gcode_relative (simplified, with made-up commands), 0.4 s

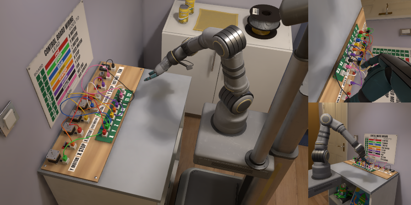R 422 -145 1002, 57 -30 -76, 48 88 1, 61, tips 13 -11 103, 13 89 103, 5 37 62. Base. Camera 162 875 1960, 16 -66 -74, -97 -24 0

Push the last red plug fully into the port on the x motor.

G91 G1 X-9.4 Y-13.8 Z-1.5 A-0.1 B0.3 C-0.5 S60.8
